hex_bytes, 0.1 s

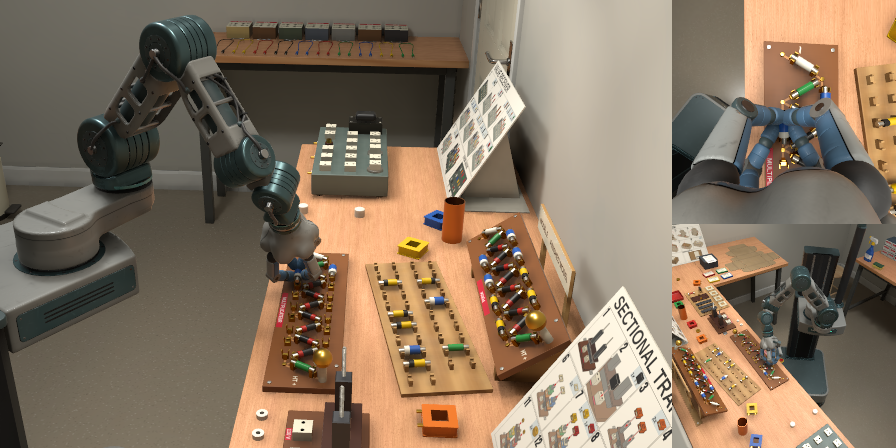R -66 749 1346, 11 86 49, 71 28 -65, 10, tips 0 -10 152, 8 0 151, 0 19 156, -20 0 156. Base. Camera 794, 1 44 90, 100 -1 0

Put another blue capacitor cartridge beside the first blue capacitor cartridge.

7F680281B800800800FFF800800800800800800800800800800800800800800800
